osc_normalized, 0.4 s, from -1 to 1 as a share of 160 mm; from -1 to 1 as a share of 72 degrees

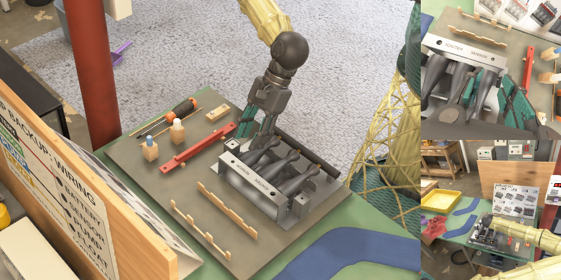R 611 -365 120, 47 -11 -88, -24 -97 -1, 41. Camera 1481 72 1108, -59 -37 -72, -54 84 1

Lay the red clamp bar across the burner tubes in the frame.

[0.111, -0.399, 0.057, -0.003, -0.004, -0.005, 0.35]
